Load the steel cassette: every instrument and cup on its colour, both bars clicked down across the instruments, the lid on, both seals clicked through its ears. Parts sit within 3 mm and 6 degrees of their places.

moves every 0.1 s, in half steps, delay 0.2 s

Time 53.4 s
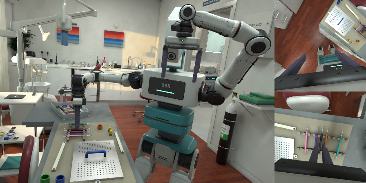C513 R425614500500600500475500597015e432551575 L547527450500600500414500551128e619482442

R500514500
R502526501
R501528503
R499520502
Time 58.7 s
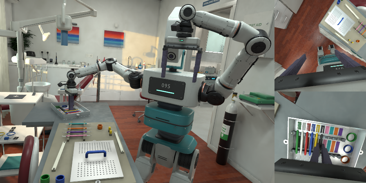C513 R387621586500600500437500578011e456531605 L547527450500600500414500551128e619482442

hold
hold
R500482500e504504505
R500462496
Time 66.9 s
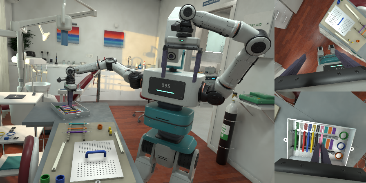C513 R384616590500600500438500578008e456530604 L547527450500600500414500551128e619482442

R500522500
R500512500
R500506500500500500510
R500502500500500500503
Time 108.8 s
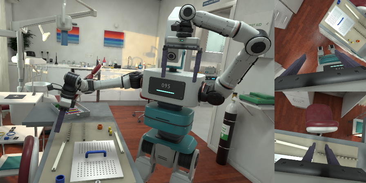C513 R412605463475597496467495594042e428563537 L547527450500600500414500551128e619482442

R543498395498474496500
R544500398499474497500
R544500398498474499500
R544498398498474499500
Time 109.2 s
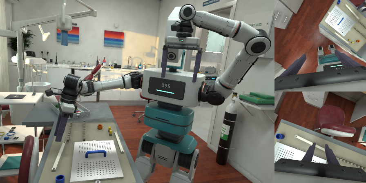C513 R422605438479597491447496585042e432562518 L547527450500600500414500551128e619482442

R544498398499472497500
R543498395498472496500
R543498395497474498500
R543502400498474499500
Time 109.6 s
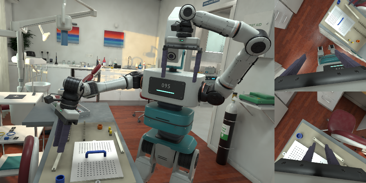C513 R432605415484598487431498572042e442558499 L547527450500600500414500551128e619482442

R537512408498476499500
R531524423497480498500
R518530452
R505528480497496501500
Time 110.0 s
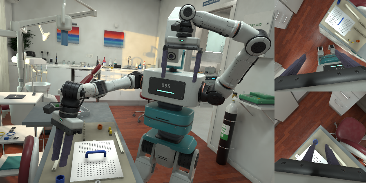C513 R439607399488598485421499561042e459552482 L547527450500600500414500551128e619482442

R499522495
R498514499
hold
hold
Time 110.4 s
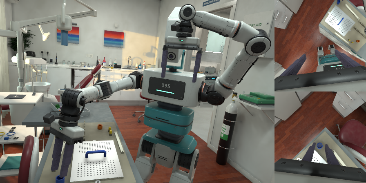C513 R440612396488598484419500559042e462553480 L547527450500600500414500551128e619482442

hold
R503504502
R506508506
R504518505
R501528503
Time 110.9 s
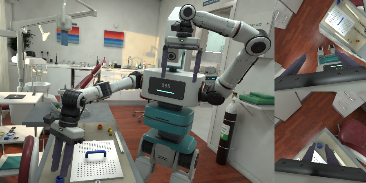C513 R441613396488598484419500559042e460554481 L547527450500600500414500551128e619482442

R500530500
R500524500
R502516501
R500508500
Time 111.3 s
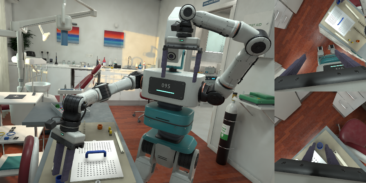C513 R441618397488598484420500559042e460557482 L547527450500600500414500551128e619482442

hold
R501500498
R501500498500500500460
R500500500500500500460
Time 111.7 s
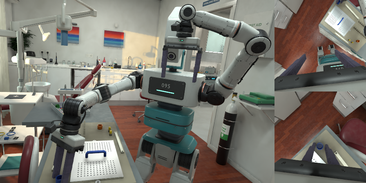C513 R441620397488598484420500559042e460558482 L547527450500600500414500551128e619482442

R500500500500500500460
hold
R500500500500500500471
hold
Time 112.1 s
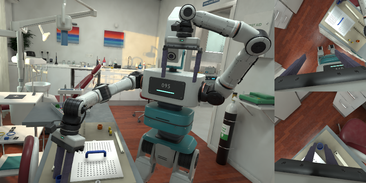C513 R441620397488598484420500559029e460558482 L547527450500600500414500551128e619482442

R499498502
R499484502
R498464503
R494440517500504500500
R487430541501510498500
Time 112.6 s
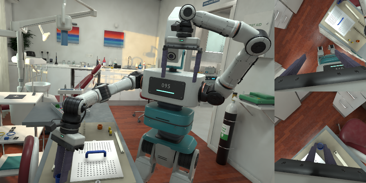C513 R441616397488598484419500559029e459556482 L547527450500600500414500551128e619482442

R474452573501518498500
R465482596501524498500
R462498608503526499500
R461500610503528499500e442530587
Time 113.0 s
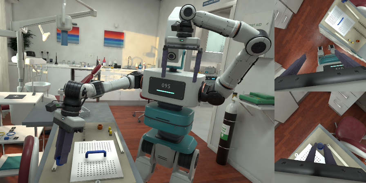C513 R436606411486598485427500569029e446557494 L547527450500600500414500551128e619482442

R461502610503528499500
R461502610502526497500
R461502610502526497500
R461502610503528499500
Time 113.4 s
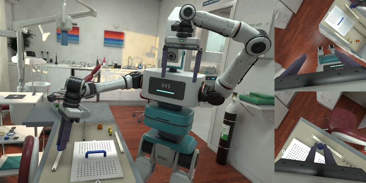C513 R426605437483598488444501583029e434562514 L547527450500600500414500551128e619482442

R462500608503528499500
R462500608501528498500
R461502610501526498500
R461502610503526499500
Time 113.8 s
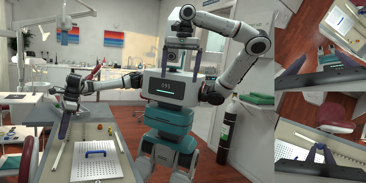C513 R418605461481598492463501593029e428563535 L547527450500600500414500551128e619482442

R462500608503528499500
R462500608501528498500
R464500609501526498500
R462498608501526498500
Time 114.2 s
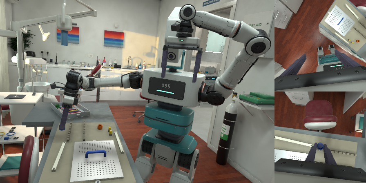C513 R411605482480598496480500598029e428559557 L547527450500600500414500551128e619482442

R463498606501526498500
R463498606500526500500
R463498606502526501500
R462498608500526500500
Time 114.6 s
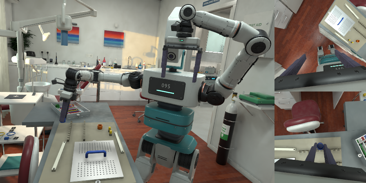C513 R402605508480598500502500600029e433548578 L547527450500600500414500551128e619482442

R463498606500526500500
R465500607501528498500
R463500606500528500500e543460545
R462498608500526500500e542468539
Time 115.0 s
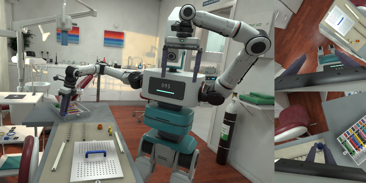C513 R395605529481598504520500598029e443535592 L547527450500600500414500551128e619482442

R462498608502526501500
R462498608502526501500
R463498606502526501500
R463498606500526500500
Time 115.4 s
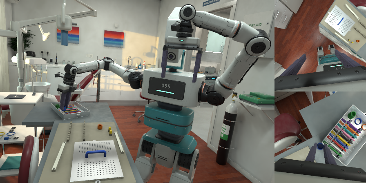C513 R386604555482598508541500591029e452528600 L547527450500600500414500551128e619482442

R465498607500526500500
R463498606502526501500e513498510
R463498606502526501500e503508507
R463500606502526501500
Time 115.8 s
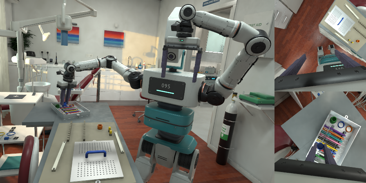C513 R379604575484598511556500583029e456526603 L547527450500600500414500551128e619482442

R465500607502526501500
R464500605502526501500
R467510597502524501500
R472522581502520501500
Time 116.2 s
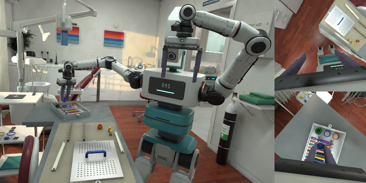C513 R371604599486598513571500570029e454529602 L547527450500600500414500551128e619482442

R481530550502512501500
R493530519502506501500
R498520503
R500512500
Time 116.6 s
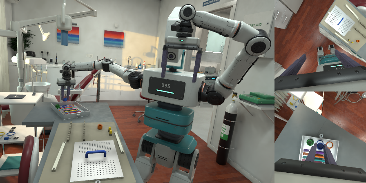C513 R367610611488598515578500562029e450532599 L547527450500600500414500551128e619482442

hold
hold
R499500497
hold
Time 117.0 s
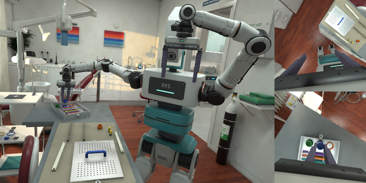C513 R367611611487598516578500562029e450533599 L547527450500600500414500551128e619482442

hold
hold
R500510500
R501522498
R501532498
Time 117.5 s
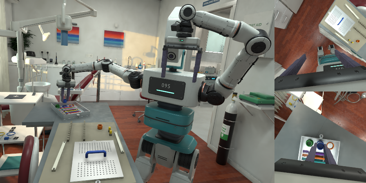C513 R367611611487598516578500562029e449533599 L547527450500600500414500551128e619482442

R500536500
R500528500
R500518500
R500510500
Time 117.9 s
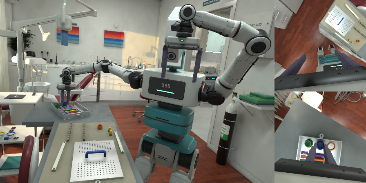C513 R367619611487598516578500562029e448534598 L547527450500600500414500551128e619482442

R501508498500500500510
R501504498500500500506
hold
hold
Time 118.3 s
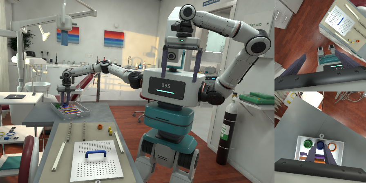C513 R367620611487598516578500562029e448535598 L547527450500600500414500551128e619482442

hold
hold
hold
hold
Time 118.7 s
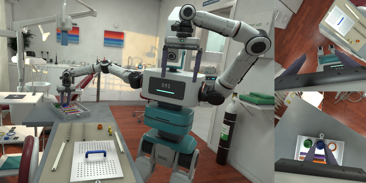C513 R367620610487598516578500562035e448535598 L547527450500600500414500551128e619482442

R500484500
R501464498500498500500e509494508
R513442487499494497500e518484513
R527430472500486496500e528472519
R546450451500476493500e537468525
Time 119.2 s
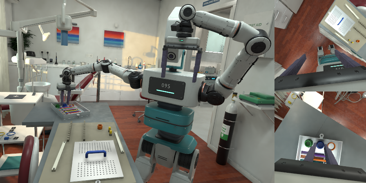C513 R368613609488598515577500564035e450533600 L547527450500600500414500551128e619482442

R563480431499468490507e537474525
R571496422497464489500
R573500423497464489500
R573500423498464487500
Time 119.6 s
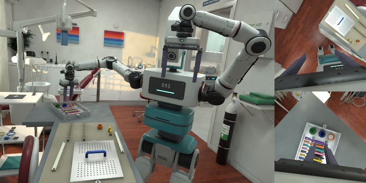C513 R380606596490599513561496579035e459526605 L547527450500600500414500551128e619482442

R574500421498464487500
R574500421497464486500e515498509
R574500421497464486500
R573500423498464487500
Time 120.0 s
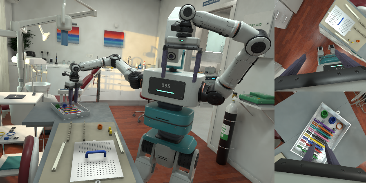C513 R396606579495599510537492593042e464523608 L547527450500600500414500551128e619482442

R575500424498464487500
R574500421496462488500
R574500421496462488500e489510495
R573500423498464487500e479514492
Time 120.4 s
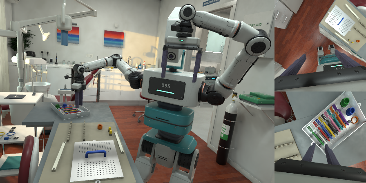C513 R414605560501600509506491599042e464522608 L547527450500600500414500551128e619482442

R572500424498464487500e472516488
R573500423498464487500
R573498423498464487500
R572498424498464487500
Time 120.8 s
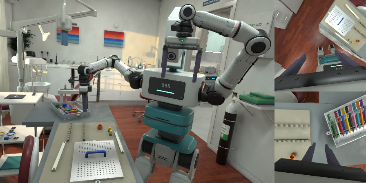C513 R428605546506599509481492598042e459525605 L547527450500600500414500551128e619482442

R572498424497464489500
R574498425497464489500
R573500427498466487500
R564512434498468487500
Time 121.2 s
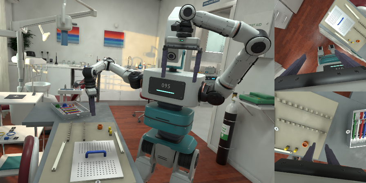C513 R446605527512599511452496587042e447532596 L547527450500600500414500551128e619482442

R552526445499474490500
R533530466499484495500
R514528485
R504520498
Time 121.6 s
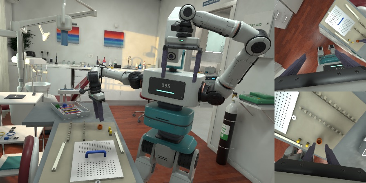C513 R455610517515598513438499578042e436544584 L547527450500600500414500551128e619482442

R500510500
R500504500
hold
hold
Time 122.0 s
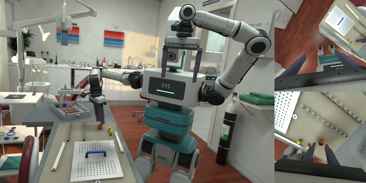C513 R455612517516598513438500578042e436544583 L547527450500600500414500551128e619482442

R497504505
R496508507
R497518505
R499526502
R500528500
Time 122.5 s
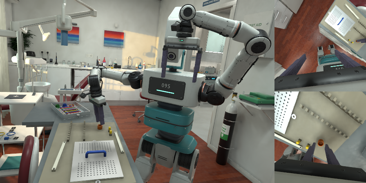C513 R455614518516598513438500578042e437543584 L547527450500600500414500551128e619482442

R500526500
R500516500
R500508500
R500504500
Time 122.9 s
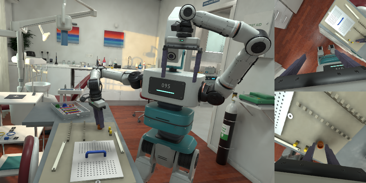C513 R455619518516598513438500578042e436544584 L547527450500600500414500551128e619482442

hold
hold
R500500500500498500460
R500500500500498500460
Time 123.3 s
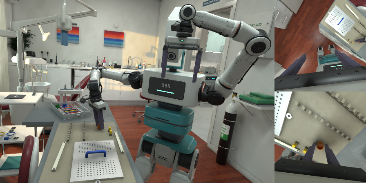C513 R455620518516598513438500578042e436544584 L547527450500600500414500551128e619482442

R500500500500500500460
R500500500500500500462
hold
hold
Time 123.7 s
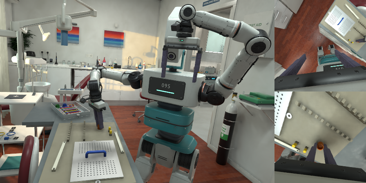C513 R455620518516598513437500578029e436544584 L547527450500600500414500551128e619482442

R500496500
R500482500
R498464503
R488442516500494500500
R475430534500486500500
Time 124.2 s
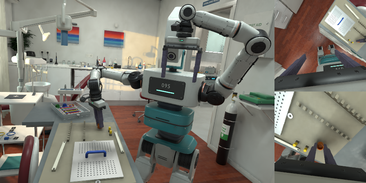C513 R454616519515598513437500578029e437543585 L547527450500600500414500551128e619482442

R455450559500476500500e541458551
R438480582500468500500e557452563
R432496592501466498500e561454558
R430500591502464501500
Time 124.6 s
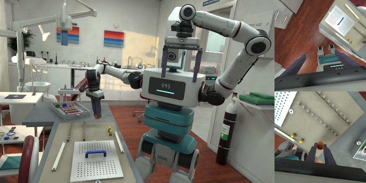C513 R445605531513598514425500566029e446534595 L547527450500600500414500551128e619482442

R430500591502464501500
R430498591502464501500
R430496591501462503500
R431498589501462503500e541490525
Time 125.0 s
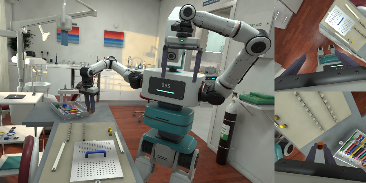C513 R430605551510598518410501545029e458526604 L547527450500600500414500551128e619482442

R431498589502464501500
R430498591502464501500
R430498591502462501500
R431498589502462501500
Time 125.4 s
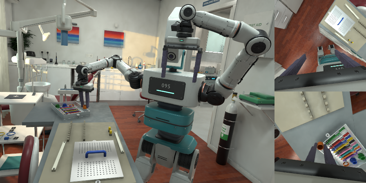C513 R415605570504598519402501519029e465524609 L547527450500600500414500551128e619482442

R430496588502464501500e508512510
R430498588501464503500
R430500588502462501500
R430498588502462501500
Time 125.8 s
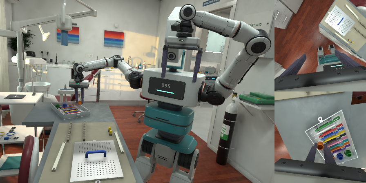C513 R400604590498598519400500491029e467525611 L547527450500600500414500551128e619482442

R429498586502464501500
R432500585501464503500
R436510578501466503500e473528491
R446522565502472501500e470536488
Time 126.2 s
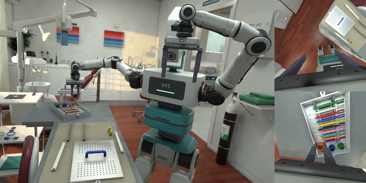C513 R384604612493598518408500462028e464528609 L547527450500600500414500551128e619482442

R464530539502482501500e476526490
R484530514
R495520501
R498512496500498500500
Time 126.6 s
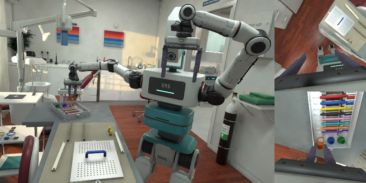C513 R378610620491598517412500452028e459533607 L547527450500600500414500551128e619482442

hold
hold
hold
R499510502
